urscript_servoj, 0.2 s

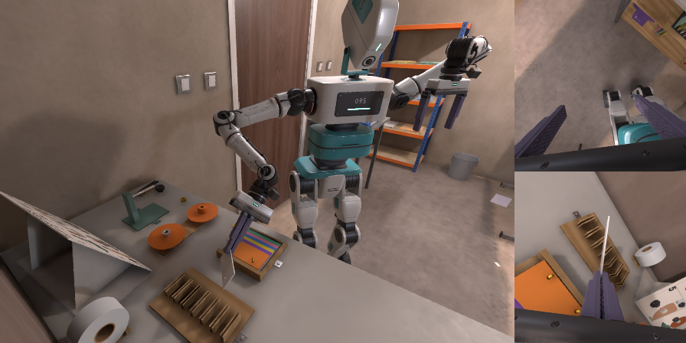R joints 41 78 -65 105 19 -66 -133, 509 -577 89, 54 -57 -61, -15 -79 60, 2. L joints -22 130 56 123 135 -89 60, 304 216 350, 0 0 -100, 0 -100 0, 128. Torso joints 381. Base. Camera 1025 -593 623, -87 17 -47, 19 98 0
servoj([0.7236, 1.3637, -1.1261, 1.8345, 0.3292, -1.1554, -2.3273]) # right
rq_move(251) # right
servoj([-0.3891, 2.2656, 0.9762, 2.1489, 2.3491, -1.5617, 1.0445]) # left
rq_move(0) # left
set_torso([0.381])
set_base([0.000, 0.000, 0.0000])

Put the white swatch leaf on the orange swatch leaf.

servoj([0.6412, 1.4410, -1.1877, 1.9340, 0.0966, -1.1049, -2.2912]) # right
rq_move(255) # right
set_base([0.000, 0.000, -0.0002])
